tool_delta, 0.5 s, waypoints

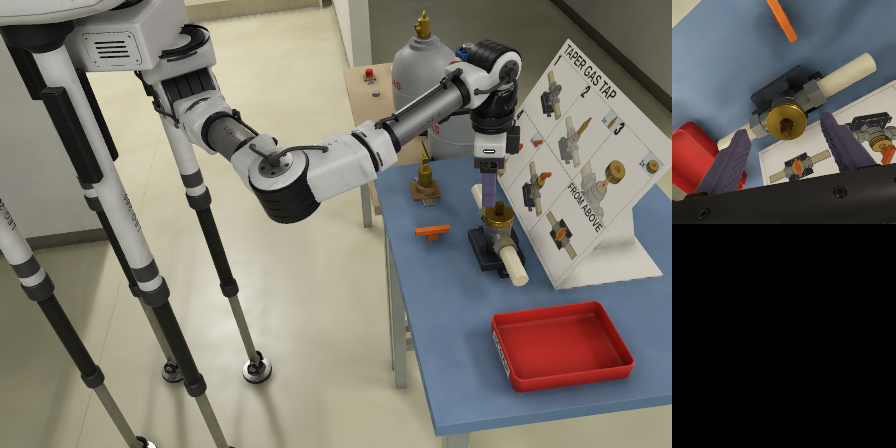R 208 635 822, 4 100 -4, 26 3 97, 70. Base. Camera 784, -6 64 76, 100 10 0

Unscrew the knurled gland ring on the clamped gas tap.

R482499521500507628503 B500500500
